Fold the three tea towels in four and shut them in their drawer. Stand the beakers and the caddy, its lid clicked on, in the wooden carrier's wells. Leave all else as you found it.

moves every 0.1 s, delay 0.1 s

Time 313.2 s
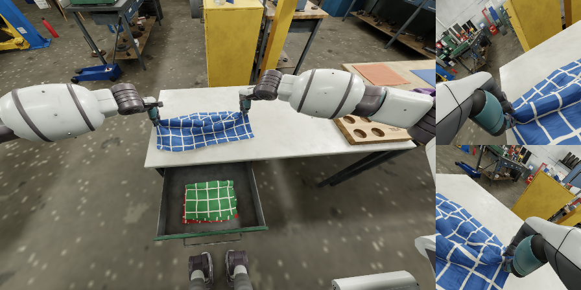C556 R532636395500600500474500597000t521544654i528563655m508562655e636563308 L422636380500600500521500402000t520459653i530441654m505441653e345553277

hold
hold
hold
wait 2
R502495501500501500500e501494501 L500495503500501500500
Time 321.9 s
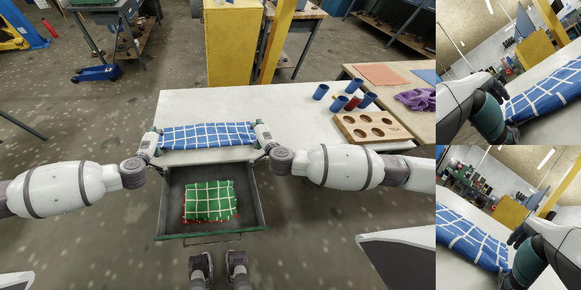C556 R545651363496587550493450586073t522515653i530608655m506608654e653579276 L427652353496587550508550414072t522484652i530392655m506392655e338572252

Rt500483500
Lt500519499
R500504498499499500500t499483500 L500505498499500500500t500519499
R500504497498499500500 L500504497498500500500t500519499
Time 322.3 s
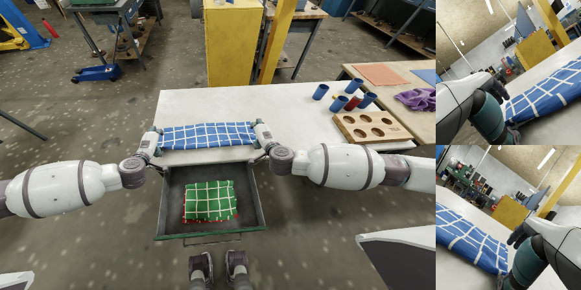C556 R545651363496587550493450586077t522511653i530608655m506608654e653579277 L427651353496587550508550414076t521489653i530392655m506392655e338572252

R501503496498500499500t500483498 L500503496
R501502495498500499500t500484498 L500503496498500500500t500518498
R501501495498500499500 L500502495498500500500t500518498
R501501496498500500500 L500501496498500500500t500516498
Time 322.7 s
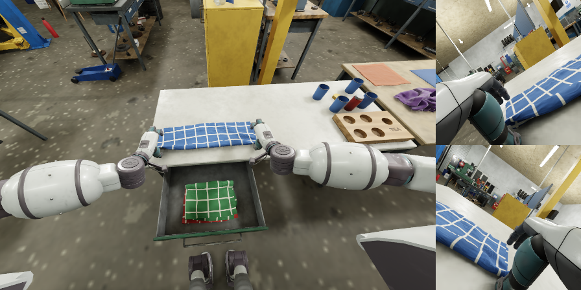C556 R545650362496588547492453588083t521505653i530608655m506608654e654577276 L427650352496588547508547412081t522493653i530392655m506392655e337571251

R501500497498500500500t500492499 L500501496498500501500t500510498
R500499497t500496499 L500501496498500501500t499506499
R500499498499500500500t500499500 L500501497t499501499
Rt500504500 Lt499497500
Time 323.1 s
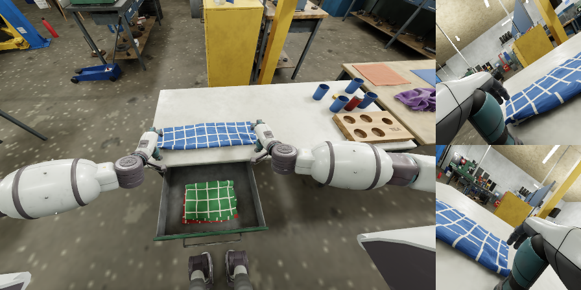C556 R545650360496590544492456589092t521496652i530608655m506608654e654576275 L427650350496590544508544410091t522504652i530392655m506392655e337570250

Rt500510501 Lt500493500
Rt500510501 Lt500491501
Lt500492501
R500500499 L500499500500501500500
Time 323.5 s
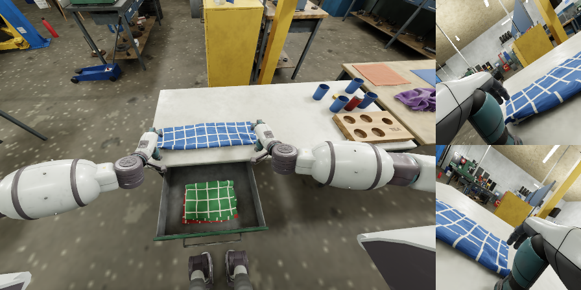C556 R545650360496590543492456590084t521504653i530608655m506608654e655576275 L427650349496590544508544410085t522498652i530392655m506392655e337570250

R500495498498498499500 L500495499498503500500t500497501
R501489498495494499500t500501500 L500489498495506500500
R501481498492490498500 L499482497492510500500e491473491
R502479498490488498500 L499478497490513500500
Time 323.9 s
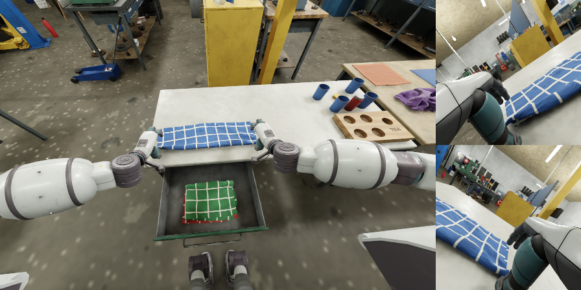C556 R545648359495591541488459590081t521507653i530608655m506608654e656573275 L427648349497591541504541409080t521493653i530392655m506392655e336567249

R501482499492485498500 L499482499491515500500
R500491501494483499500 L500490500493516500500
R499495504495483499500 L500494501495517501500
R498495507496482499500 L501495502496518501500
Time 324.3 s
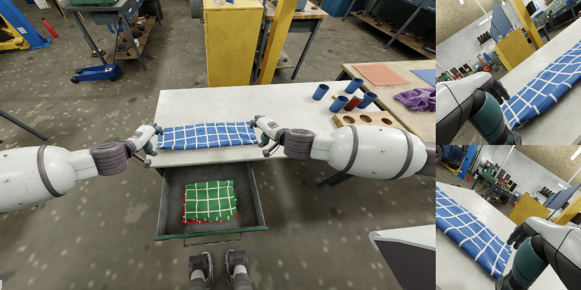C556 R545641358491595529469470590080t521508653i530608655m506608654e660563272 L428642348504595530485530406080t521492653i529392655m506392655e332557245

R498496510497482498500e502482505 L502496502497518501500
R497497512498482498500 L503497502497518501500
R495497516497482499500 L504498503497518501500
R493497518497482499500 L505497504497518501500e501482512
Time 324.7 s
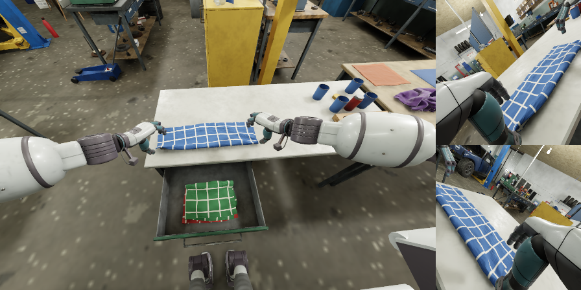C556 R544639361488597523446474580080t521508653i530608655m506608654e661557274 L429640348508597524461526411080t521492653i529392655m506392655e331552243

R492497521497482499500 L505498505497518501500
R491498522497483498500 L506498506497518501500
R492499523498485498500 L506499506497516501500e505482521
R492499521498486499500 L506499506497514501500e506482522
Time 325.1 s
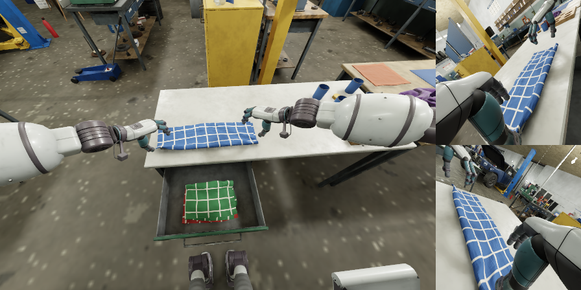C556 R541638369485598516427478565080t521508653i530608655m506608654e657550283 L431639350512598518440522423080t521492653i529392655m506392655e332544249

R493499520498488499500e483482528 L506500505497512501500e508477526
R493499521498488499500e484494524 L505499506498512501500e509476526
R493500521498489498500 L505499507498511501500e508486521
R493500519498490499500 L505500506498510501500e505499513
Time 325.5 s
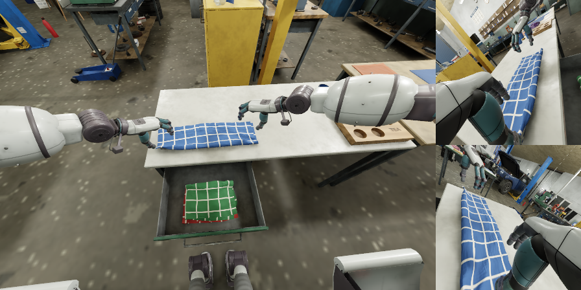C556 R538638378484598511416481551080t521508653i530608655m506608654e650543295 L433638352514598513426519435080t521492653i529392655m506392655e335536259

R493499515499492499500 L504500504498508500500e503507507
R496500508500495500500 L502500502499505500500e502507504
R498500502500498500500
hold
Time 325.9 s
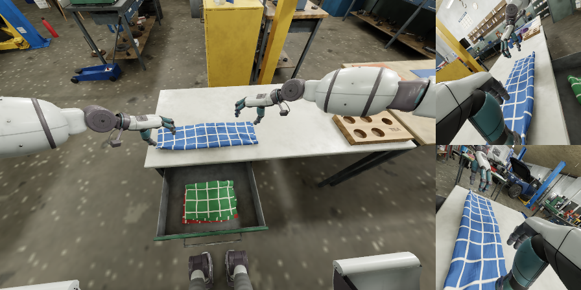C557 R535638384484598508411483542080t521508653i530608655m506608654e646546300 L435638354514598510419517443080t521492653i529392655m506392655e337537262

hold
R492500502500497499500 L507500501500503501500
R482501505500493498500 L515501503499507502500
R470501509499489497500 L525501505499511503500
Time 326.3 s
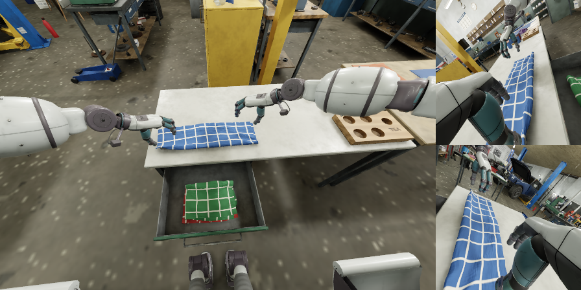C556 R535638384485599507410483540080t521508653i530608655m506608654e645547301 L436638354514599510418517445080t521492653i529392655m506392655e337537264

R463502512499486496500e468505533 L532501506498514503500
R458502511499484495500e462504537 L537502505498516504500
R457501509499483495500e460505535 L538502505498517504500
R457502505498483495500e458507533 L539502505498518505500
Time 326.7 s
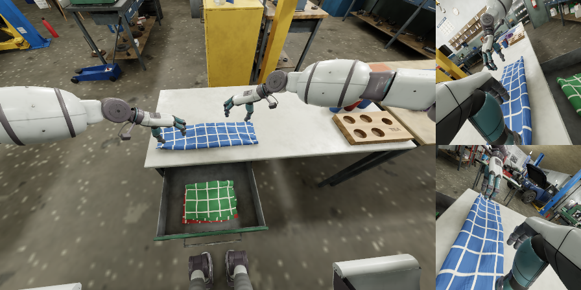C556 R521638388489599504403488523080t521508653i530608655m506608654e633549313 L448639355511599505409512460080t521492653i529392655m506392655e343538275

R457502504499483495500e457505531 L539502505498517504500
R458505502499487496500e460504527 L539505505499513504500
R459508500500492497500e463504523 L538508505499508503500
R460511499500495497500e465504519 L538511505500505503500
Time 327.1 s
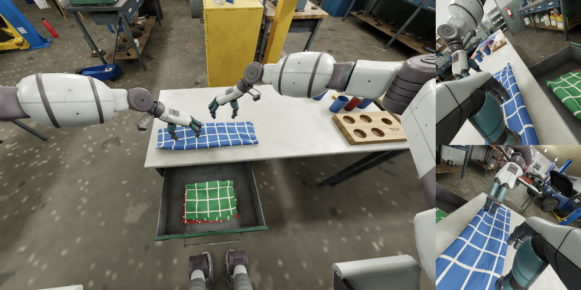C556 R504640389495600500400495500080t521508653i530608655m506608654e616551326 L463640357505600501402505482080t521492653i529392655m506392655e354540292

R461514498501496498500e465505518 L536514504500504502500
R466517497501496498500 L532517503500504502500
R471516498501497498500 L527517503500503502500e524506522
R478512499500498499500 L521512503500502501500e520503517
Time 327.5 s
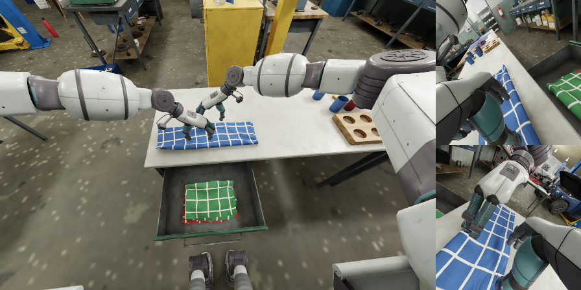C556 R488645388499600500400499494080t521508653i530608655m506608654e602554333 L477646359501600500401501489080t521492653i529392655m506392655e366541305

R485509499500499499500 L514508501
R493505498 L507504500500501500500
hold
R500500500
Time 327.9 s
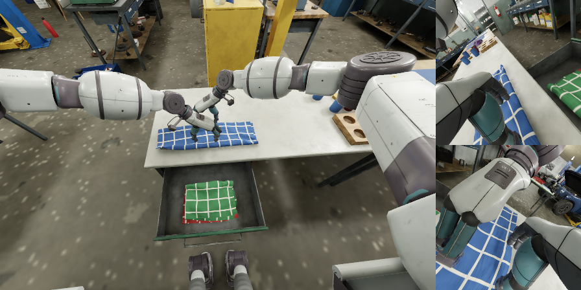C556 R481649388501600500400500492080t521508653i530608655m506608654e595556336 L484650359500600499400500491080t521492653i529392655m506392655e372543309

hold
R500501500 L500501501
R500503500500499500500 L500503501
R500506500 L500505501500499500500
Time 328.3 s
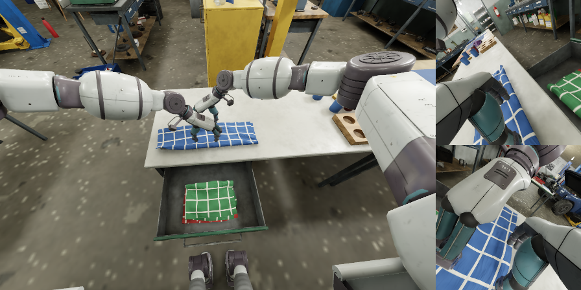C556 R481649388500600500400500492080t521508653i530608655m506608654e595556336 L484650360500600500400500491080t521492653i529392655m506392655e372543310

R500509500500499500500 L500508500
R500511500500499500500 L500511501501498500500
R500512500500498500500 L500512501
R500512499500498500500 L500512501500498500500
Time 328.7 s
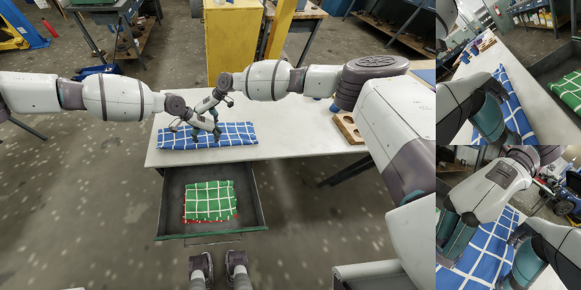C556 R481653388500600500400500490080t521508653i530608655m506608654e595558336 L484653360500600500401500490080t521492653i529392655m506392655e373544310

R500509500 L500509501
R500506500 L500506500e503499502
Le502497502
hold
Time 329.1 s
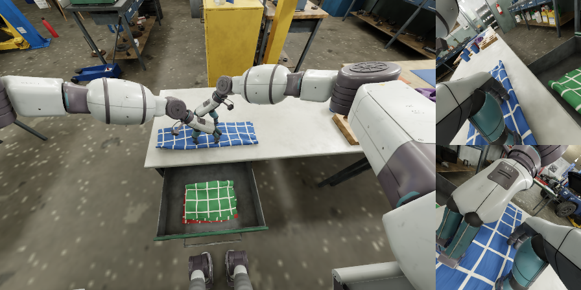C556 R481656388500600500401500488080t521508653i530608655m506608654e594561336 L484656360500600500401500488080t521492653i529392655m506392655e374546310

R500502500500499500500
hold
R500501500500500500500 Li501500500m500499500
hold
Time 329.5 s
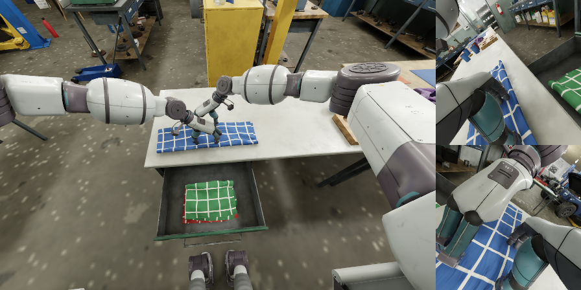C556 R481656388500600500401500487080t521508653i530608655m506608654e594562336 L484656360500600500401500488080t521492653i529392655m506392655e374546311

R500501500
Rt500501500i500499500m500498500 Lt500499500i500502500m500502500
R499503500t500505500i500496500m500495500 L500502500t500495500i500505500m500505500
R499504500e497498501 L500504500
R500504500i500495500m500495500 Li500505500m500505500
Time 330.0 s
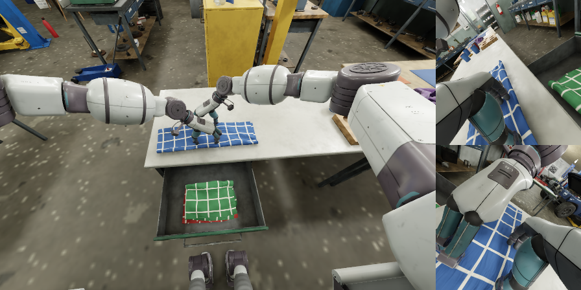C556 R481657388500600500401500488078t521509653i530607655m506607654e594562336 L484656360500600500401500488078t522492653i530393655m506393654e374546311

Rt500504500i500495500m500495500 Lt500496500i500505500m500505500
Rt500504500i500495500m500495500 Lt500496500i500505500m500505500
Rt500505500i500495500m500495500 Lt500496500i500505500m500505500
Ri500495500m500495500 Lt500496500i500505500m500505500
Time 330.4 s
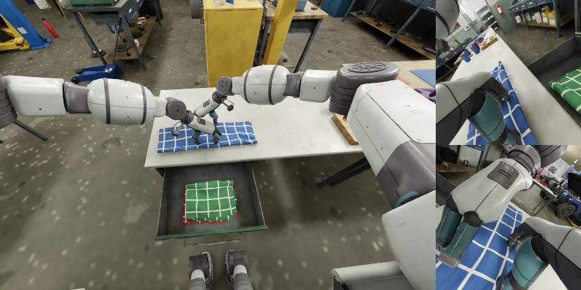C556 R481657388500600500401500488070t521512653i530603655m506601654e593561336 L484657361501600500401501488069t522487653i530397654m506399654e374546311

Rt500504500i500495500m500495500 L499504501t500496500i500505500m500505500
Rt500504500i500495500m500496500 Lt500496500i500505500m500505500
Rt500505500i500495500m500496500 Lt500496500i500505500m500505500
Ri500495500m500496500 Lt500496500i500505500m500505500
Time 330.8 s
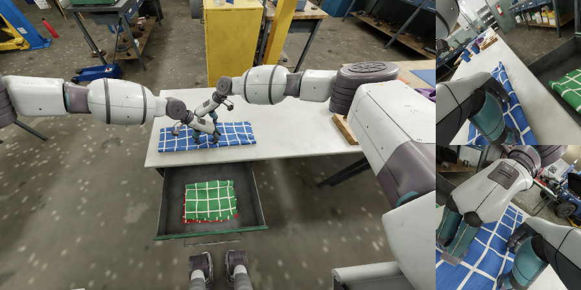C556 R481657388500600500401500488062t521515653i529600655m506596654e593561336 L484657361501600500401501488061t522484653i530400654m506404654e374546311

Rt501505500i500495500m500496500 Lt500496500i500505500m500505500
Rt501505500i500495500m500496500 Lt500496500m500505500
Ri500495500m500496500 Lt500495500i500505500m500505500
Rt500504500i500495500m500496500 Lm500505500
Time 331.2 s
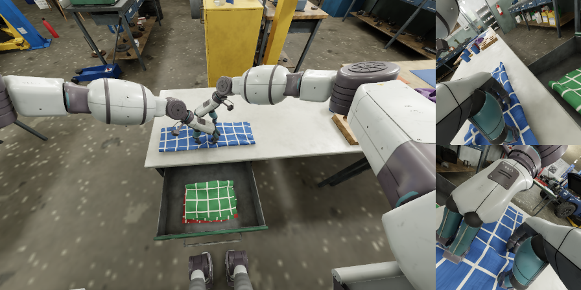C556 R481657388500600500401500488054t521519653i529595655m506592654e593561336 L484657361501600500401501488053t522481653i530404654m506410655e374546311

Rt500504500i500495500m500496500 Lt500495500i500504500m500505500
Rt500505500i501495500m500496500 Lt500495500i500504500m500505500
Ri501495500m500496500 Lt500495500i500504500m500505500
Rt500505500i500495500m500496500 Lt500495500i500504501m500506500
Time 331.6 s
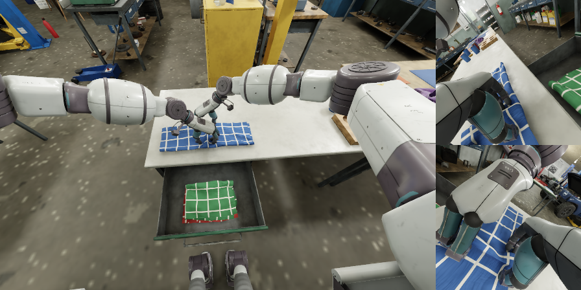C556 R481657388500600500401500488046t521523653i529591655m506587654e593561336 L484657361501600500401501488045t522477653i530408654m506415655e374546311

Rt500505500i500495500m500496500 Lt500495500i500504501m500506500
Rt501505500i500495500m500496500 Lt500494500i500505500m500506500
Rt501505500i500495500m500496500 Lt500494500i500507500m500506500
Rt501505500i500495500m500496500 Lt500494500i500507500m500506500
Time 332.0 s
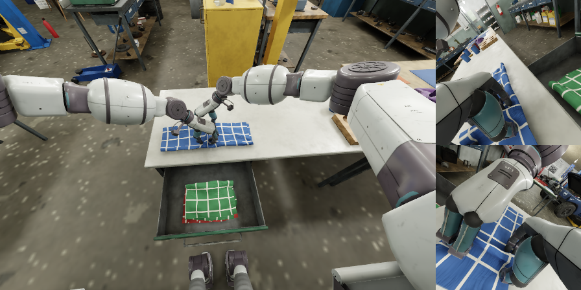C556 R481657388500600500401500488036t521527653i530585655m506582654e593561336 L484656361501600500401501488035t522471654i530412655m506421655e374546311

Rt500505500i500495500m500496500 Lt500494500i500506500m500506500
Rt500505500i500495500m500496500 Lt500494499i500507499m500507499
Rt500505500i500495500m500496500 Lt500493499i500507499m500507499
Rt500505500i500495500m500496500 Lt500493499m500507499
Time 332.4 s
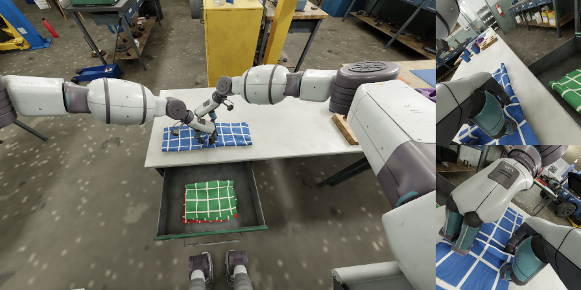C556 R481657388500600500401500488026t521532653i530580655m506577654e593561336 L484656361501600500401501488023t521466654i530419655m506427655e374546311

Rt500505500i500495500m500496500 Li500504500m500506500
Rt500505500i500495500m500496500 Lt501495500i500504501m500506500
Rt500506500i500495500m500496501 Lt501495500m500506500
Rt500506500i500495500m500496501 Lt501495500i500505500m500506499
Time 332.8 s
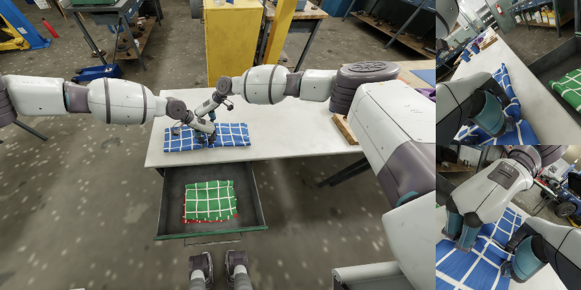C556 R481657388500600500401500488016t521537653i530575655m506572654e593561336 L484656361500600500401500488011t521461653i530425655m506434655e374546311

Rt500506500i500494500m500495500 Lt500495500i500507500
Rt501506500i500494500m500494500 Lt500494500m500502499
Rt500506500i500494500m500494500 Lt500498499i500506499
Rt500507499i500493499m500494499 Lt501492498i500506498m501504498
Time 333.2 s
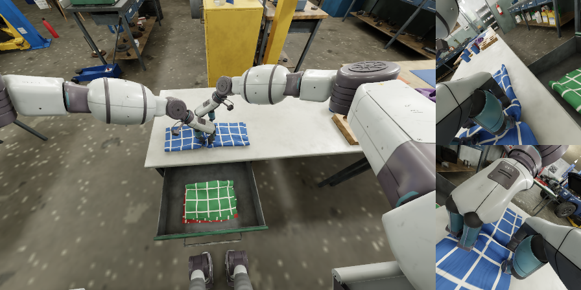C556 R481657388500600500401500488005t521543654i530569655m506567655e593561336 L484656361500600500401501488005t521458654i529430655m505437655e374546311

Rt500503499i500492499m500495499 Lt502481494i500512495m501508496
Rt501510497i500493498m500496498 Lt503470490i500518493m501512495
R500505501t502521493i499487495m501493497 Lt504468487i499518492m501512494
Rt503532488i499481491m501491495
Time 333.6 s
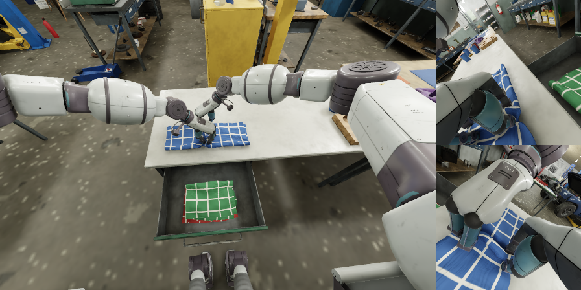C556 R481657388500600500401500488000t521543654i530565656m506563655e593561336 L484656361500600500401500488000t521456654i530435654m505437655e374546311

Rt504533487i499480491m501490495
Ri498480491
hold
R500503501i493482492 L499503500
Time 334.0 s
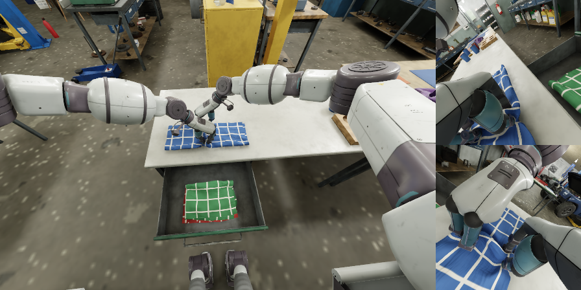C556 R481657388500600500401500488000t522547653i536563655m506560654e593561336 L484656361500600500401500488000t520456653i527435654m505438655e374546311

R500497502i497480491 L499498500
R500489502 L500490500
R500477501500501500500 L500479500500501500500t505469488
R501468500500502500500i491483492e507479501 L500470499
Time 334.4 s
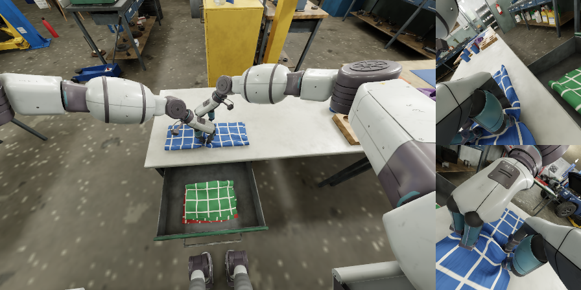C556 R481655387500600500401500488000t523548653i538563655m506560653e594560336 L484655360500600500401500488000t520456653i527435654m505438655e374544310

R501465499e507477501 L499467498500501500500
R500466500500501500500i492482492e506479501 L500466498499502500500
R499467500500501500500t503529488i495480491e506481500 L500468499e495483496
R500468501e506482500 L500468500e495481496
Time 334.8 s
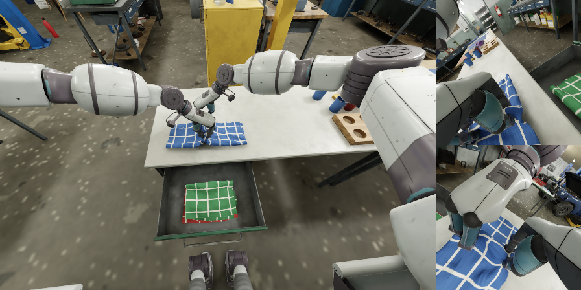C556 R481641388500600500400500490000t522549653i533565655m506560653e597551336 L484642360500600501400500490000t520456653i527435654m505438655e371538309

R500466500e505482500 L499467499e495481495
R499467499499501500500e504483500 L498468498e494483494
R498465499e503482499 L498466498e494483493
R498467499e502482499 L498467497e494484493
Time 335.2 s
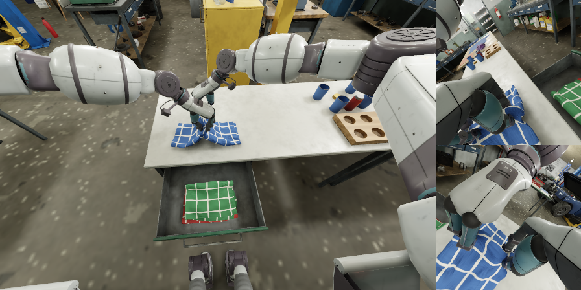C556 R481628387500600500400500491000t523549653i538564655m506560653e599543336 L483628359500600500400500491000t520456653i527435654m505438655e369530306

R497467498e502482499 L498467498e494484493
R497468497e502483500 L497469497e494485492
R497467497e501483499 L497467497500500500500e494485493
R496467498e501483499 L497467497e494485491
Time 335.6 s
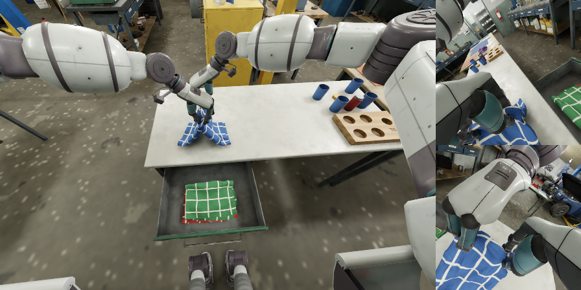C556 R480614387500600500400500492000t523549653i538564655m506560653e600536335 L483614359500600500400500491000t520456653i527435654m505438655e366523303

R496467497e500483499 L497467496e494485491
R496468496e500484499 L496469496e494486491
R496471496e500485499 L496471497e495487492
R496475497e499488499 L496475497e496489494
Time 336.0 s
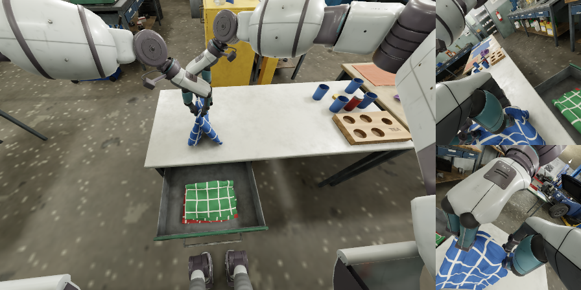C556 R479601385500600500400500492000t523549653i538564655m506560653e601529335 L481601357500600500400500491000t520456653i527435654m505438655e363517300

R497482498e498490500 L497482497
R498486499 L498487499
L499494499
L500498500
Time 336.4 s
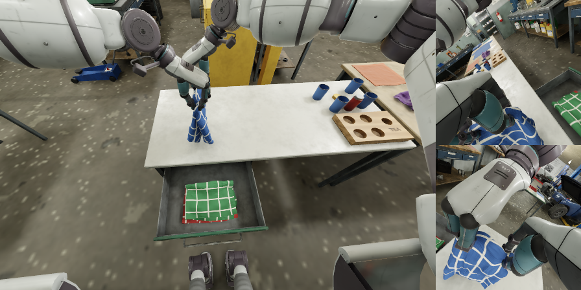C556 R477592384500600500400500492000t523549653i538564655m506560653e600525335 L480592356500600500400500491000t520456653i527435654m505438655e362514297

hold
hold
hold
hold
